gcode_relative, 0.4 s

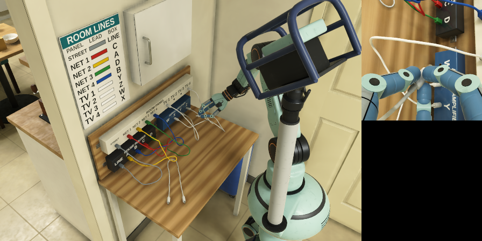R 474 -144 195, 52 59 -62, 85 -37 37, 8, tips 0 -10 147, 9 5 147, -12 11 147. Base. Camera -186 913 1200, 46 -61 -64, -80 -60 -1

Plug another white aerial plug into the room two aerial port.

G91 G1 X37.4 Y-3.2 Z14.4 A-0.2 B0.0 C-16.0 S0.0
